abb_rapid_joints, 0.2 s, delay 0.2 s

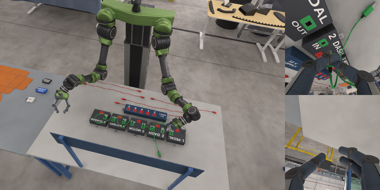R joints 13 19 108 -18 -62 -121, 710 -358 163, 68 11 -72, -43 86 -28, 27, tips 0 -23 146, 12 21 147, -12 21 146. L joints 34 37 77 62 -97 144, 632 401 127, 1 -53 -85, 86 -43 28, 0, tips 0 6 141, 12 7 141, -12 -18 148. Torso joints 587. Base. Camera 1242 272 1203, -63 -8 -78, -22 97 8
T_ROB_R: MoveAbsJ [12.8,19.5,108.0,-18.5,-61.6,-121.2], vmax, fine, tool0;
T_ROB_R: g_MoveTo 26.8;
T_ROB_R: Set_thumb [0.0,-22.7,145.6];
T_ROB_R: Set_index [11.5,21.0,146.7];
T_ROB_R: Set_middle [-11.5,21.4,146.2];
T_ROB_L: MoveAbsJ [34.0,37.4,76.6,62.1,-96.6,144.2], vmax, fine, tool0;
T_ROB_L: g_MoveTo 0.0;
T_ROB_L: Set_thumb [0.0,6.0,141.2];
T_ROB_L: Set_index [11.5,6.8,141.4];
T_ROB_L: Set_middle [-11.5,-18.2,147.6];
Set_torso [586.9];
Set_base [0.0,0.0,0.0];

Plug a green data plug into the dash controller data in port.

T_ROB_R: g_MoveTo 26.9;
T_ROB_R: Set_thumb [0.0,-23.1,145.4];
T_ROB_R: Set_index [11.5,20.7,147.1];
T_ROB_R: Set_middle [-11.5,21.4,146.3];
T_ROB_L: MoveAbsJ [34.9,36.3,71.7,62.8,-95.6,142.4], vmax, fine, tool0;
T_ROB_L: Set_thumb [0.0,-20.1,124.5];
T_ROB_L: Set_index [11.5,24.3,129.2];
T_ROB_L: Set_middle [-11.5,17.7,127.6];
Set_base [0.0,0.2,0.0];
